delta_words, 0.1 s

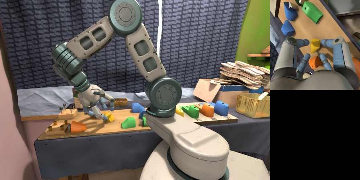R -149 258 560, 38 85 37, -89 44 -9, 56, tips 0 -38 158, 38 0 157, 0 38 157, -37 0 157. Base. Camera 324, 0 25 97, 100 -1 0

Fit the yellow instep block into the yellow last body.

R right 5 down 9 away 6 tipaway 0 open 1t500500500i500500500m500500500r500500500 B500500500
